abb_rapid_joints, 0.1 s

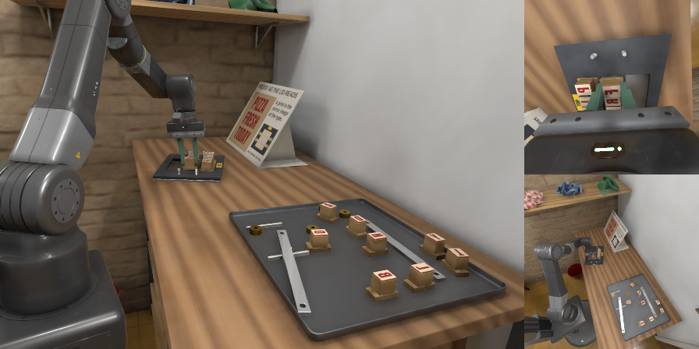R joints -51 42 75 -5 62 -8, 477 377 49, 7 -4 -100, -87 48 -8, 29. Torso joints 444. Base. Camera 78 -677 365, 51 80 -31, 85 -52 5
MoveAbsJ [-50.6,42.2,75.0,-5.4,62.2,-7.9], vmax, fine, tool0;
g_MoveTo 28.9;
Set_torso [443.7];
Set_base [0.0,0.0,0.0];

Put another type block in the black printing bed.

MoveAbsJ [-50.7,42.4,75.1,-5.4,61.8,-7.7], vmax, fine, tool0;
g_MoveTo 0.0;
